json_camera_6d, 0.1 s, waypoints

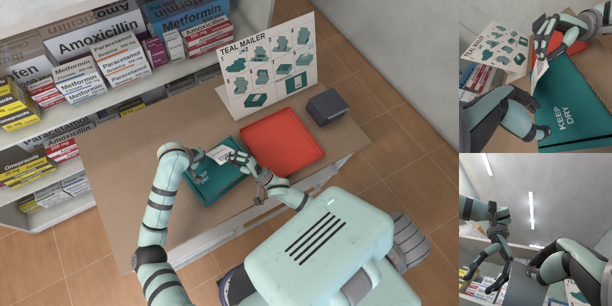R -1 20 924, -93 -25 26, -1 -69 -72, 0, tips 13 35 103, 18 43 105, 4 44 104. L -109 47 945, -7 55 83, -46 72 -51, 35, tips 13 -16 105, 17 -63 106, 3 -63 105. Base. Camera 1719, 0 -42 -91
{"right": {"position": [-0.001, 0.020, 0.924], "rotation": [-0.363, 0.674, -0.644, -0.013, -0.695, -0.719], "gripper": 0.000, "thumb": [0.013, 0.035, 0.103], "index": [0.018, 0.043, 0.105], "middle": [0.004, 0.044, 0.104]}, "left": {"position": [-0.109, 0.047, 0.945], "rotation": [0.885, 0.421, -0.199, -0.460, 0.724, -0.514], "gripper": 0.035, "thumb": [0.013, -0.016, 0.105], "index": [0.017, -0.063, 0.106], "middle": [0.003, -0.063, 0.105]}, "base": [0.000, 0.000, 0.000]}

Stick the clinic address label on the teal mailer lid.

{"right": {"position": [-0.001, 0.020, 0.924], "rotation": [-0.362, 0.674, -0.644, -0.014, -0.695, -0.719], "gripper": 0.000, "thumb": [0.017, 0.045, 0.099], "index": [0.017, 0.035, 0.101], "middle": [0.004, 0.039, 0.102]}, "left": {"position": [-0.109, 0.046, 0.945], "rotation": [0.885, 0.420, -0.201, -0.461, 0.728, -0.508], "gripper": 0.036, "thumb": [0.013, -0.015, 0.105], "index": [0.017, -0.063, 0.106], "middle": [0.003, -0.063, 0.105]}, "base": [0.000, 0.000, 0.000]}
